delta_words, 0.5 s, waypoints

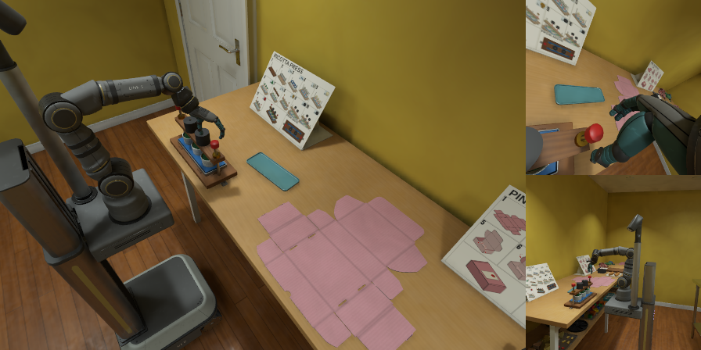R -185 673 882, 0 100 0, 97 0 -23, 60, tips 13 3 104, 20 75 106, 6 76 105. Base. Camera 1780, 0 71 71, 100 0 0

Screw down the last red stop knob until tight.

R left 18 up 48 near 16 ccw 17 open 1t500500500i501500499m500500500 B500500500
